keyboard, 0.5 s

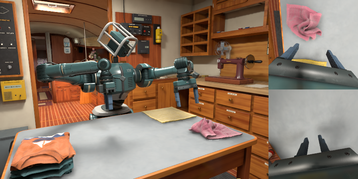R -130 231 896, 8 99 -10, 45 -13 -88, 34. L 276 230 946, 14 98 -17, -96 9 -27, 95. Base. Camera 1165, 0 16 99, 100 2 0

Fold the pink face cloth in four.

R> a7 r6 s1 i5 e1 j4 L> d36 r6 s4 i2 q9 j7 z5
